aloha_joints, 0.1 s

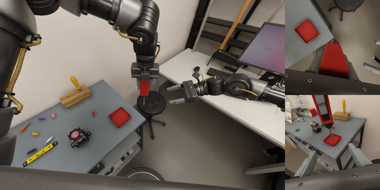R joints 75 51 -89 105 -26 29 -119, 503 -114 1083, -3 93 -37, 100 4 0, 78. L joints 126 -1 -121 97 -55 32 10, 495 22 1146, -1 1 -100, 3 -100 -1, 42. Torso joints 827. Base. Camera 128 4 1519, 64 5 -76, 7 -100 0
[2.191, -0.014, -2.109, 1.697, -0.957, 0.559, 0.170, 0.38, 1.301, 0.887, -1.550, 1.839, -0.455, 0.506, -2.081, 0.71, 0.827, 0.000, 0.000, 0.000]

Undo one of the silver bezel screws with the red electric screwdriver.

[2.193, -0.009, -2.107, 1.703, -0.958, 0.558, 0.172, 0.29, 1.303, 0.885, -1.550, 1.842, -0.456, 0.502, -2.078, 0.71, 0.827, 0.000, 0.000, 0.088]
